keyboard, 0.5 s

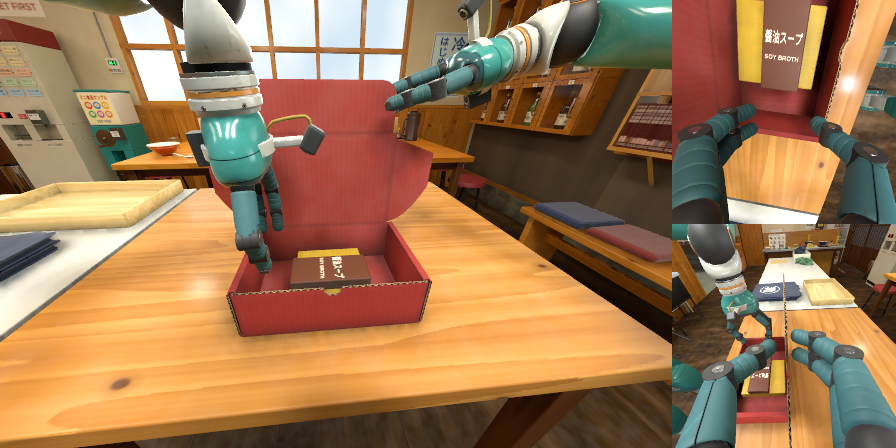R 79 0 353, -94 34 -9, -10 -1 100, 15, tips 0 -17 145, 12 15 147, -12 16 146. L -89 153 240, 4 99 11, 15 10 -98, 59, tips 0 38 145, 12 -38 147, -12 -38 147. Base. Head -9 28. Camera 265, 0 48 88, 100 0 0

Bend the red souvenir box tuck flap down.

R> a9 f3 x15 thumb 0 8 0 index 0 -8 0 middle 0 -8 0 L> a120 r38 w54 i18 q12 l14 x17 thumb 0 -8 -1 index 0 7 -1 middle 0 6 -1
